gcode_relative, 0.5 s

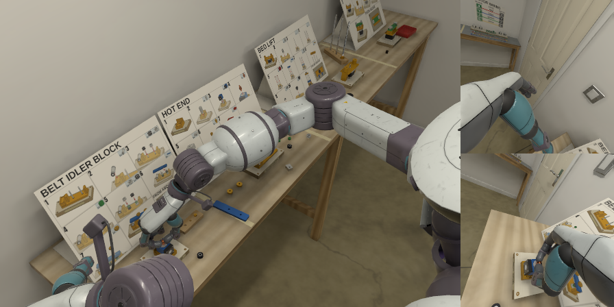R 759 -34 64, -1 0 -100, 67 74 -1, 0, tips 23 44 133, 27 70 135, 9 56 79. L 697 343 425, 66 -44 -61, -42 -89 19, 119, tips 21 14 152, 30 -130 154, 6 -130 154. Base. Camera 294 543 1017, 31 -69 -65, -91 -41 0

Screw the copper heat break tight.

T1 G91 G1 X-1.4 Y-2.0 Z0.0 A-0.2 B-0.3 C-46.0 S0.5
